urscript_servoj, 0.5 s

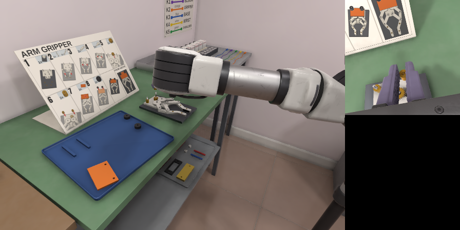R joints -28 95 105 106 146 71 -96, 866 -193 83, 81 0 -58, 0 -100 0, 11. Torso joints 628. Base. Camera 362 499 467, 43 -73 -53, -85 -53 4
servoj([-0.4825, 1.6592, 1.8334, 1.8464, 2.5525, 1.2380, -1.6760])
rq_move(229)
set_torso([0.628])
set_base([0.000, 0.000, 0.0000])

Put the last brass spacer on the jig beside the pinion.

servoj([-0.4676, 1.6400, 1.8456, 1.8340, 2.5718, 1.2462, -1.6903])
rq_move(255)
set_base([0.000, 0.000, 0.0001])
